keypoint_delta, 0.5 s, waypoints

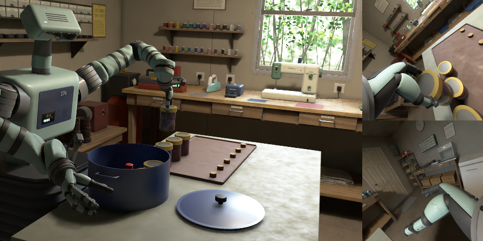R -157 364 779, 93 34 -16, -17 0 -98, 81, tips 13 -10 103, 20 86 105, 5 88 105. L -41 320 1621, 0 100 1, -5 1 -100, 66, tips 13 -2 105, 20 -82 106, 5 -80 105. Base. Camera 571, 1 23 97, 100 -5 0

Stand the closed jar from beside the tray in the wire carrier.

R500500500499499499499499499t500499500i500502500 L494484414466500522532501472t500466495i499514502m500519497 B500500500
